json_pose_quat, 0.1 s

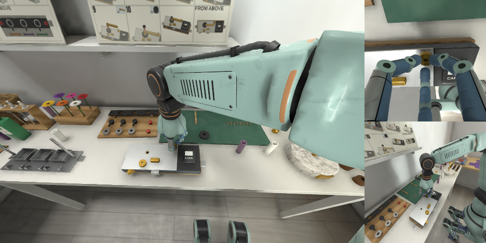R 367 259 85, 0 0 -100, -53 -85 0, 15, tips 0 -16 147, 14 8 147, -14 8 146. Base. Head 3 45. Camera 104 214 468, 70 3 -71, 5 -100 0
{"arm": {"position": [0.367, 0.259, 0.085], "rotation": [0.001, -0.962, 0.275, -0.001], "gripper": 0.015, "thumb": [0.000, -0.016, 0.147], "index": [0.014, 0.008, 0.147], "middle": [-0.014, 0.008, 0.146]}, "base": [0.000, 0.000, 0.000], "head": [0.046, 0.791]}

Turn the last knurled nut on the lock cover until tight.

{"arm": {"position": [0.367, 0.259, 0.086], "rotation": [0.001, -0.985, 0.173, -0.001], "middle": [-0.013, 0.008, 0.147]}}
